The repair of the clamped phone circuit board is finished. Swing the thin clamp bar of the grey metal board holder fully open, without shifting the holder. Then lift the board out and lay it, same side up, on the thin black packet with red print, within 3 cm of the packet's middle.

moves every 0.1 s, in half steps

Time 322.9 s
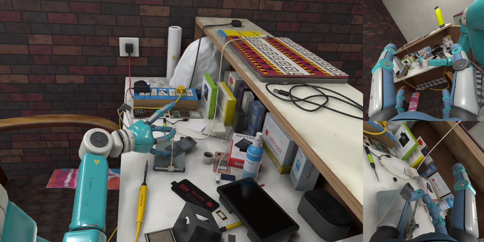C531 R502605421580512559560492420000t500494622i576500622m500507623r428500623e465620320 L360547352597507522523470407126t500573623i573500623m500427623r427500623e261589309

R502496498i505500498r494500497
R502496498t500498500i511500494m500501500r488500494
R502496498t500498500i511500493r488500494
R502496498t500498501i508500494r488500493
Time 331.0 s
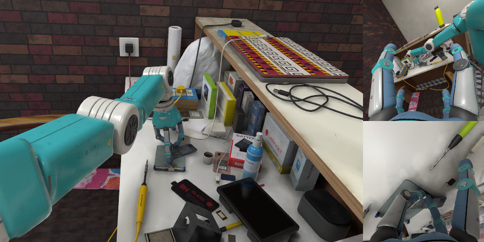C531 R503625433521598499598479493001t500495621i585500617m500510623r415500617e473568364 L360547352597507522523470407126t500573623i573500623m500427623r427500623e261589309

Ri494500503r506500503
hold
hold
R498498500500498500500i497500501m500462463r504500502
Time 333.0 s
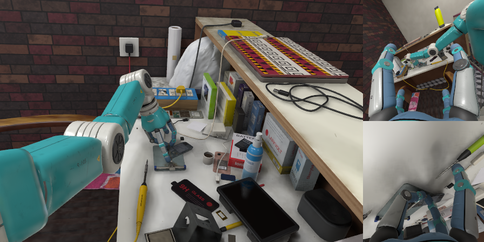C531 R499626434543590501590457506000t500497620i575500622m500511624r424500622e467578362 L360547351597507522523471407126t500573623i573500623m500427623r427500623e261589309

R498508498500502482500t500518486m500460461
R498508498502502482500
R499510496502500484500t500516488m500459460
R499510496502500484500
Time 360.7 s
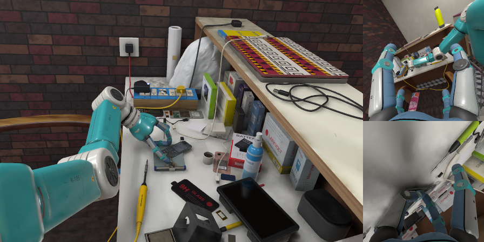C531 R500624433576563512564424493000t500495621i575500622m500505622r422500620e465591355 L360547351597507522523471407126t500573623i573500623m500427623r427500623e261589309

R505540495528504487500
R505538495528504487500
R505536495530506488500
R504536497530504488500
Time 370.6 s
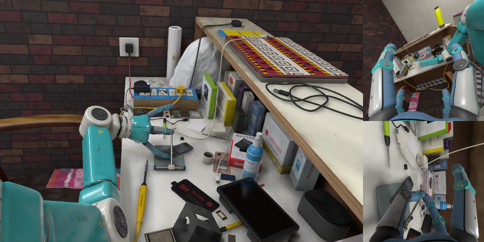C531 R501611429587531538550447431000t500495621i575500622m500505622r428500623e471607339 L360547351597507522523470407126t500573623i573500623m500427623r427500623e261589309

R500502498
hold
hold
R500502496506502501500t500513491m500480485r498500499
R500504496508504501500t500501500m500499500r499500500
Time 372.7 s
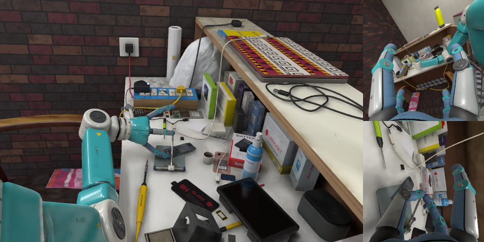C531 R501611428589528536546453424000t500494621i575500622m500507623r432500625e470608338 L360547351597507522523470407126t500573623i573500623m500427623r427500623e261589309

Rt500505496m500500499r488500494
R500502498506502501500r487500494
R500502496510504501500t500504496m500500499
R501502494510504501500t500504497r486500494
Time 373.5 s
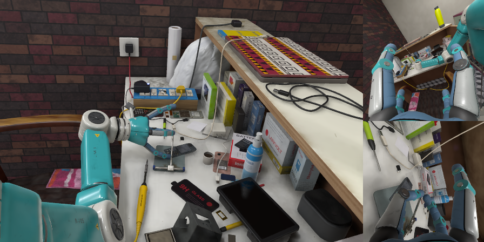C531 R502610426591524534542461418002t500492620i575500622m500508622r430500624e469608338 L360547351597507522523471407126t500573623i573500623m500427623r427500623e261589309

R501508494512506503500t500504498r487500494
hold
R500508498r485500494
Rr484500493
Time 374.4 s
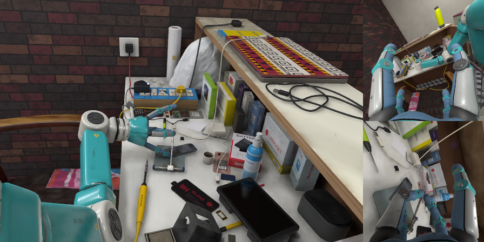C531 R502610426591523533540464415002t500493620i575500622m500509623r432500626e469608338 L360547351597507522523471407126t500573623i573500623m500427623r427500623e261589309

Rr481500489
Rr480500488
Rr480500488
R500508498504504500500m500498499r480500487
R498508498504506499500r479500486
R498508498504506497500
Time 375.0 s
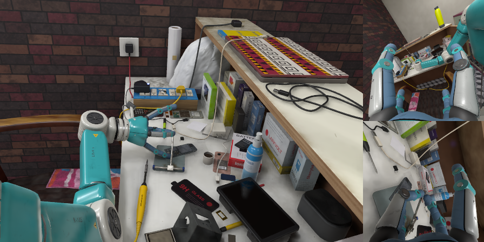C531 R502610426592522531537465414001t500493620i575500622m500508622r432500625e468608339 L360547351597507522523471407126t500573623i573500623m500427623r427500623e261589309

R498506498504508497500t500503499r479500486
R498506498504508499500r481500488
R498504498506508499500r480500488
R498504498506508499500m500499500r479500488
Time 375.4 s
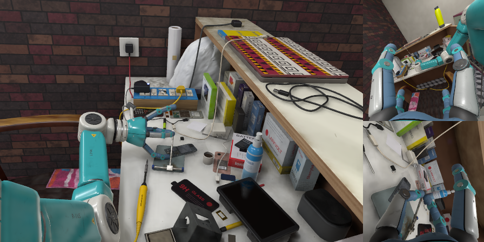C531 R502610425595518527532466412001t500493621i575500622m500508622r431500621e466607341 L360547351597507522523471407126t500573623i573500623m500427623r427500623e261589309

R498506498504508500500r478500490
R498506498504508500500r479500491
R498506498504508499500
R500508498504508499500t500502498r479500491
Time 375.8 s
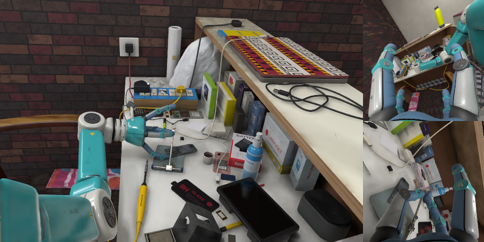C531 R501610425596515522526467409001t500494621i575500622m500508623r429500621e465605343 L360547351597507522523471407126t500573623i573500623m500427623r427500623e261589309

R500508498504508499500
R500508498t500501498m500498499
Rr480500491
hold
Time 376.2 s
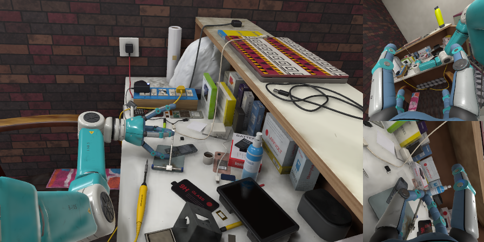C531 R501609425597514519522468408002t500493620i575500622m500508623r429500622e464604344 L360547351597507522523471407126t500573623i573500623m500427623r427500623e261589309

Rt500502499r478500489
Rt500500501m500501500r480500490
Rt500499502
Rr479500488
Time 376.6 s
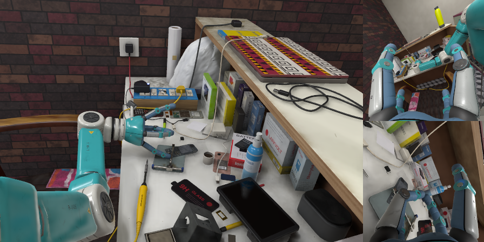C531 R501609425597513519522468408001t500493621i575500622m500508622r429500625e464604344 L360547351597507522523471407126t500573623i573500623m500427623r427500623e261589309

Rr482500490
Rt500498500m500502500r482500490
R500500498t500498500
R498488498
R498476498495492505500r482500489e517504492
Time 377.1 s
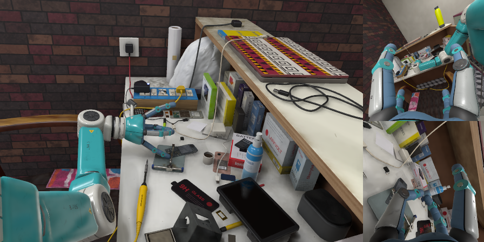C531 R501608425597514519523468408004t500491621i575500622m500510622r422500622e464604344 L360547352597507522523470407126t500573623i573500623m500427623r427500623e261589309

R498470502487480510500r484500489
R500468504482474512500
R501466504482474512500t500498501i508500496m500502500r500500499
R501478504480476514500t500497502i512500494m500503501r499500500
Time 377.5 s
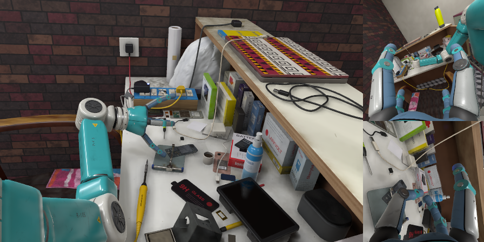C531 R501602427590526535543459419006t500491621i578500621m500510622r411500614e470606340 L360547352597507522523470407126t500573623i573500623m500427623r427500623e261589309

R503496504476482515500t500497502i515500491r498500499
R503506506476486515500i513500491r494500496
R503508506476486515500t500498501r495500496
R505508507474486517500i506500495
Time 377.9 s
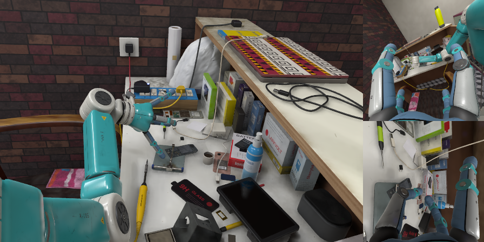C531 R501604428582543538557451434011t500488623i592500613m500512623r406500611e471605341 L360547352597507522523470407126t500573623i573500623m500427623r427500623e261589309

R507508507474486517500i505500495r497500498
R505508507476486515500i503500497
R505508507476486515500i503500497
R505508507474486517500r499500499
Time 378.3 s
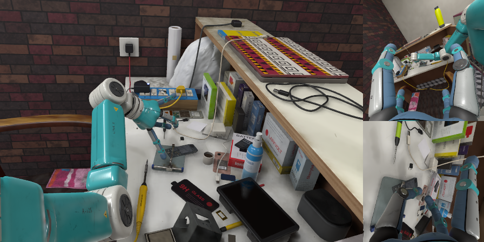C531 R502607430572560537569447451012t500487623i592500612m500512623r405500610e473602343 L360547352597507522523470407126t500573623i573500623m500427623r427500623e261589309

R505510505474488517500i505500495
R505512505476490517500
R505514505475492519500i503500497
R505514505475494519500i503500497
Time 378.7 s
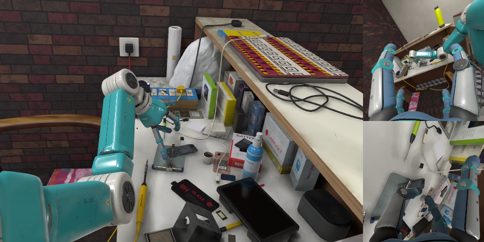C531 R503610431560575529579449466012t500487623i593500612m500512623r405500610e473598348 L360547352597507522523470407126t500573623i573500623m500427623r427500623e261589309

R505516505475496521500
R505516505475496521500
R505516505477496521500
R506516503477494521500
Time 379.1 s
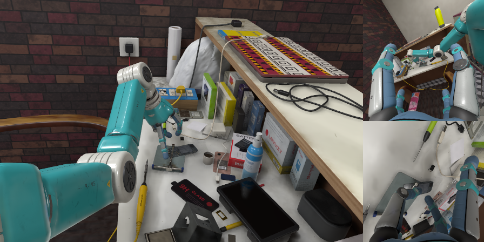C531 R504615432546587515588457478012t500487623i592500612m500512623r405500610e473590354 L360547352597507522523470407126t500573623i573500623m500427623r427500623e261589309

R506516503475494521500
R506516503479496522500
R506516503485500524500
R506518501487500525500
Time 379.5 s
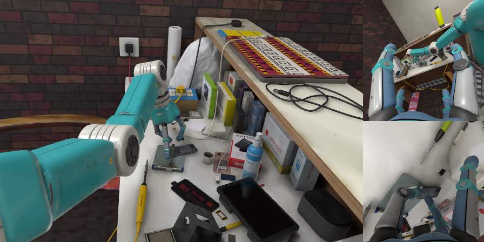C531 R504619433530595503595471485012t500487623i592500612m500512623r405500610e474578360 L360547352597507522523470407126t500573623i573500623m500427623r427500623e261589309

R508516501487500525500
R504510499492500517500
R500502498
hold
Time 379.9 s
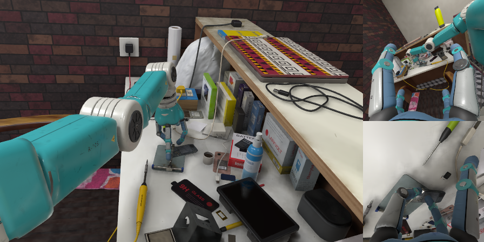C531 R504622433520598498597480487012t500487623i592500612m500512623r405500610e475567364 L360547352597507522523470407126t500573623i573500623m500427623r427500623e261589309

hold
hold
R498498498
R496500500500502500500
R496502500
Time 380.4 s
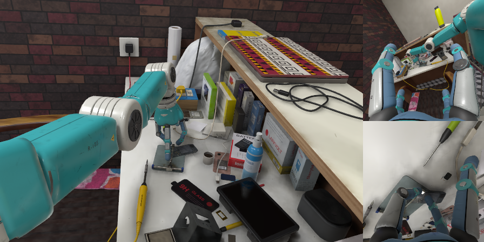C531 R504622433520598498597479486012t500487623i592500612m500512623r405500610e474566364 L360547352597507522523470407126t500573623i573500623m500427623r427500623e261589309

R498504500
R500508498
R502504498
R500502498
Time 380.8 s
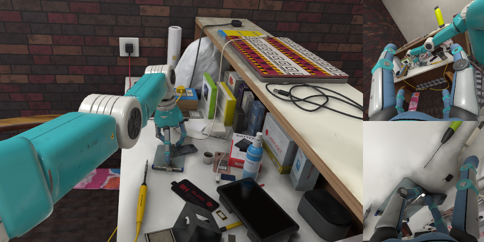C531 R504624433520598498597479486011t500487623i592500612m500512623r405500610e474565365 L360547352597507522523470407126t500573623i573500623m500427623r427500623e261589309

hold
R500498498
hold
hold
Rt500505500m500495500r499500499
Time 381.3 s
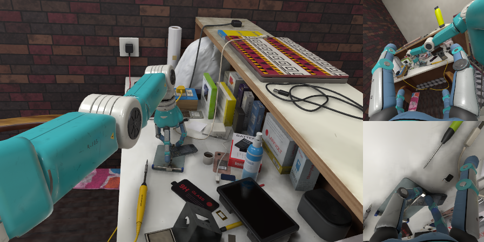C531 R504624433520598498597479486011t500488623i592500612m500512623r405500610e474565365 L360547352597507522523470407126t500573623i573500623m500427623r427500623e261589309

R500500496500502500500
Rt500505500m500495500
R502502498t500501500m500498500
R504504499498502500500t500511493i503500498m500484489r500500499
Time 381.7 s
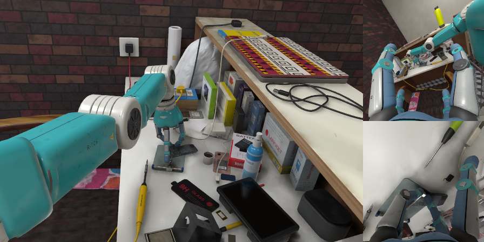C531 R504624433520598498597480485005t500491624i592500612m500510624r405500610e474565365 L360547351597507522523470407126t500573623i573500623m500427623r427500623e261589309

R504504497t500520485i501500500m500470475r502500502e499454510
Rt500527478i497500502m500463464r504500504e499476506
Rt500525480i494500504r505500504
Ri494500504m500464466r505500504
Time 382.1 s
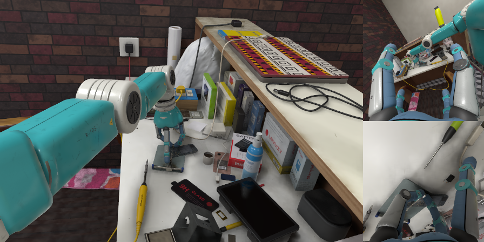C531 R504625433520598497597479485001t500494621i589500615m500508622r410500614e474559366 L360547352597507522523470407126t500573623i573500623m500427623r427500623e261589309

Ri497500502r505500504
hold
hold
hold
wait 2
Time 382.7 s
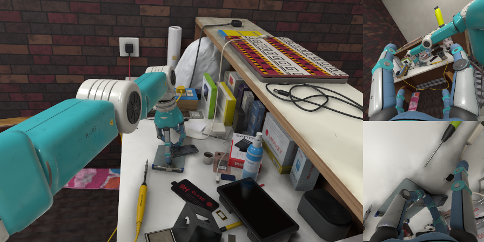C531 R504625433520598497597479485001t500494621i583500619m500508622r414500617e474559366 L360547351597507522523470407126t500573623i573500623m500427623r427500623e261589309

R498500500500496500500e499520496
R494500499500492500500e499540494
R492500499500492500500t500523482i502500499r501500501e499542494
R490500501498490498500e499530494
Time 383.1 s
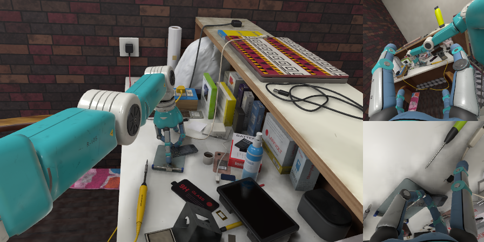C531 R504625433521598497597479489001t500494621i583500619m500508622r415500617e474564365 L360547351597507522523470407126t500573623i573500623m500427623r427500623e261589309

R492500501498490498500e497522496
R492500501500492500500e497516496
R492500501500492500500
R492500499500490500500
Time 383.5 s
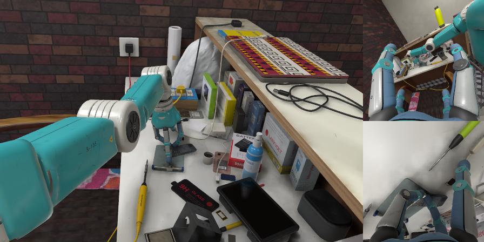C531 R502625433522597498597477495001t500494621i584500618m500508623r416500618e473568364 L360547351597507522523471407126t500573623i573500623m500427623r427500623e261589309

R492500499500490500500
R492500499498492500500
R492500501498492500500
R492500501500490498500
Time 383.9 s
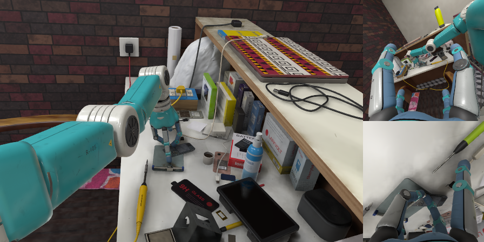C531 R501625433523597498597477501001t500494621i584500618m500509623r416500618e473570364 L360547351597507522523470407126t500573623i573500623m500427623r427500623e261589309

R492502501501492494500t500522483m500464465
R496502500499496490500
R496502500499498488500
R496504500499498488500
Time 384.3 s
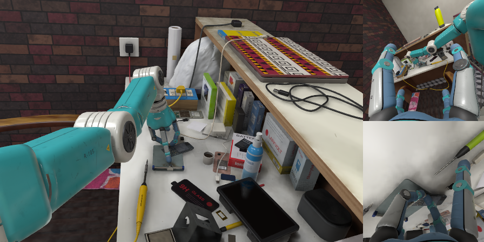C531 R500625434529596500596471505001t500494621i584500618m500509623r416500618e472573363 L360547351597507522523470407126t500573623i573500623m500427623r427500623e261589309

R498504500500498486500
R498504498500500486500t500521484m500463463
R498506498502500486500
R498506498502500484500
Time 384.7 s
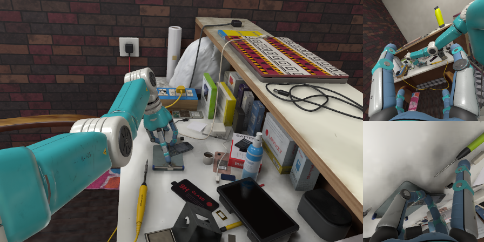C531 R500625434539592500592461505001t500496620i584500618m500510623r416500618e470577362 L360547351597507522523470407126t500573623i573500623m500427623r427500623e261589309

R498508498500500482500t500519486m500462462
R498510498500500482500
R499510496500500482500t500517488m500461461
R499510496500500482500
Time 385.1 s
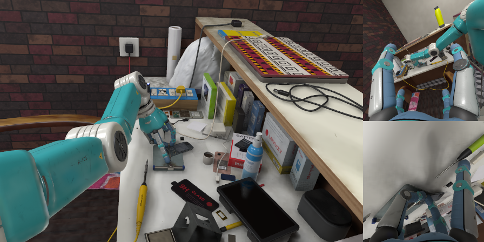C531 R500626434550586501586450505001t500497619i584500618m500511624r416500618e468579361 L360547351597507522523471407126t500573623i573500623m500427623r427500623e261589309

R499510496502500484500
R499510496502500484500t500514490m500460459
hold
Rt500513492m500459458
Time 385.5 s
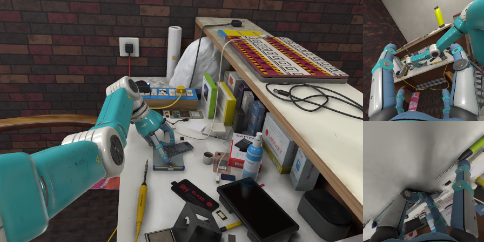C531 R499626434559581502581441504000t500499618i584500618m500512624r416500618e466582360 L360547351597507522523470407126t500573623i573500623m500427623r427500623e261589309

R500508496
Rt500512493m500459457
hold
R502506496497500508500
R504504497498500518500
R504500497497502524500t500511493m500458455
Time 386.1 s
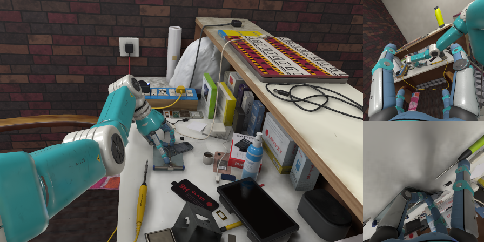C531 R499626434554584502584446504000t500499619i584500618m500512624r416500618e467581360 L360547351597507522523470407126t500573623i573500623m500427623r427500623e261589309

R504500497497502524500
R504498497497502522500
R504498497499502522500
R504498497499502522500
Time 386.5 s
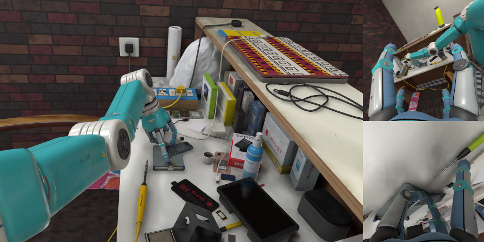C531 R500625434539592500592461503001t500496620i584500618m500511623r416500618e470577362 L360547351597507522523470407126t500573623i573500623m500427623r427500623e261589309

R504498497499502522500
R504498497499502522500t500515490m500460455
R504498499500502520500
R502498498501502512500t500517488
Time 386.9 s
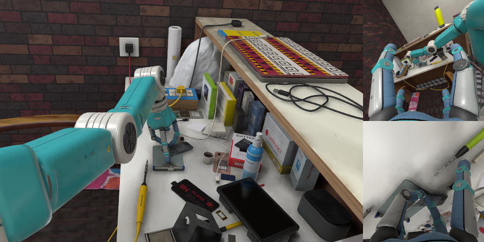C531 R500625434524597500597476502001t500494621i584500618m500509622r416500618e472572363 L360547351597507522523470407126t500573623i573500623m500427623r427500623e261589309

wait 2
R500498498t500514491m500467470
Rt500505497m500487492
Rt500499500m500501500
R500496498t500498500m500502500
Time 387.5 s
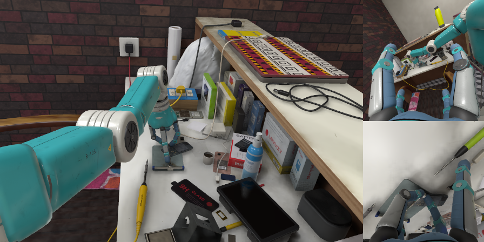C531 R500625434522598500598478502003t500493622i584500618m500510623r416500618e473572363 L360547352597507522523470407126t500573623i573500623m500427623r427500623e261589309

R502494498502500502500t500497500m500502499
Rm500501499
R502494498502500502500
hold
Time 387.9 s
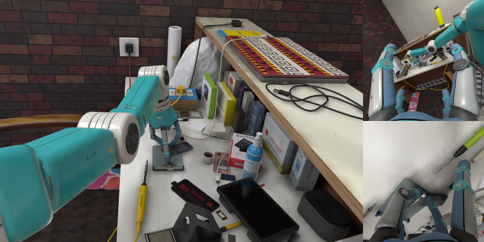C531 R500624434521598501598479502008t500490622i584500618m500512622r416500618e473573362 L360547352597507522523470407126t500573623i573500623m500427623r427500623e261589309

Rt500499500i503500498r496500498
hold
Ri503500498r496500497
Rt500498501i505500496m500501501r493500495
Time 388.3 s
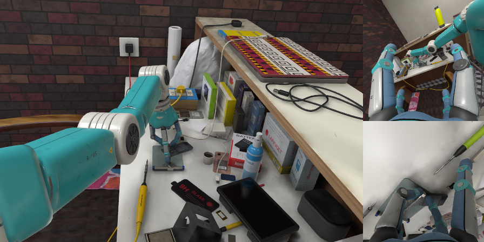C531 R500624434520598501598480502009t500489622i587500616m500512622r414500616e473573362 L360547352597507522523470407126t500573623i573500623m500427623r427500623e261589309

Rt500498501r492500494
Rt500498501r493500494
Rt500503501i508500493m500497500r495500495
R500498498m500495500
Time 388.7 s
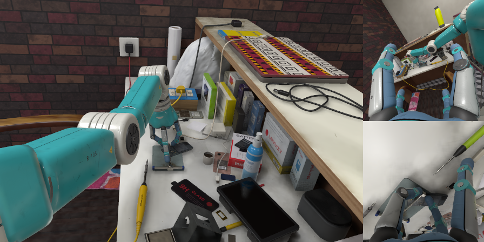C531 R500624434520598501598479502011t500488623i589500615m500513623r407500612e473573362 L360547352597507522523470407126t500573623i573500623m500427623r427500623e261589309

R502500498500502500500t500504500m500495500
Rt500505500m500495500
R502502498t500505497m500492496
R502504498t500516490i502500498m500477484r498500499
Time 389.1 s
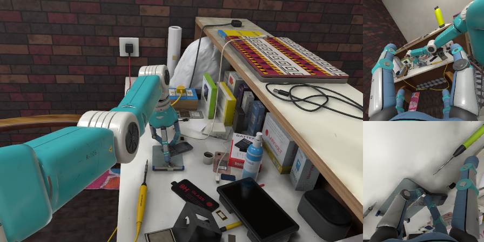C531 R500624434520598501598480501004t500492624i592500612m500510624r408500612e473573363 L360547351597507522523470407126t500573623i573500623m500427623r427500623e261589309

Rt500524481i499500501m500466469r501500501
Rt500526479i497500503m500464465r504500503
Ri496500503m500464465r506500504
Ri496500503r506500504
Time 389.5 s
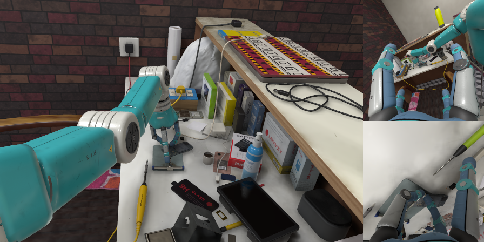C531 R500625434520598501598480501001t500494622i589500615m500508623r411500614e473573363 L360547351597507522523470407126t500573623i573500623m500427623r427500623e261589309

Ri496500503r506500504
Ri496500502r506500504
hold
Rt500524481r505500503
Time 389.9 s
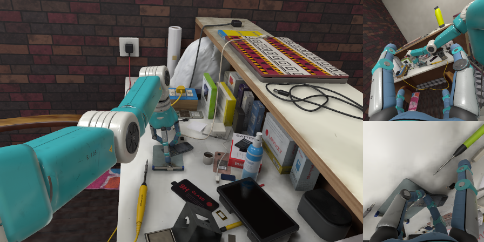C531 R500625434521598501598479501001t500494622i584500618m500508623r417500619e473573363 L360547351597507522523470407126t500573623i573500623m500427623r427500623e261589309

Ri496500502
Ri494500503
hold
Ri495500503
